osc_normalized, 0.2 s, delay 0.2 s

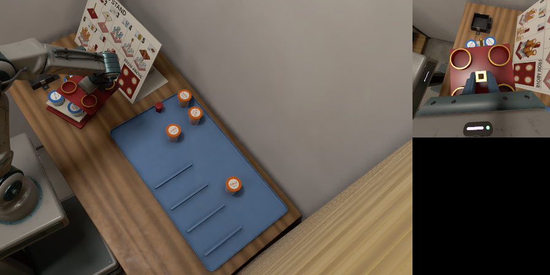R 420 218 244, -20 45 -87, 91 41 0, 24. Base. Camera 262 -564 1330, 33 34 -88, 84 -52 12

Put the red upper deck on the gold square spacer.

[-0.088, 0.234, -0.001, 0.011, -0.002, 0.046, 1.00, 0.000, 0.000, 0.000]
